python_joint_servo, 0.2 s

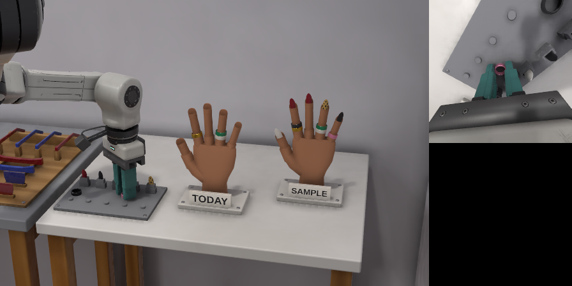R joints -48 61 95 63 -66 -73 16, 856 82 14, 0 0 -100, 58 81 0, 20. Torso joints 517. Base. Camera -385 -508 711, 88 27 -39, 30 -95 0
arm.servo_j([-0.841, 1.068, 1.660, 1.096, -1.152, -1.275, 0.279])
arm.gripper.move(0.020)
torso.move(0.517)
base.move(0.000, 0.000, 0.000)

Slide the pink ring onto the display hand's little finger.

arm.servo_j([-0.841, 1.068, 1.660, 1.099, -1.152, -1.276, 0.277])
arm.gripper.move(0.010)
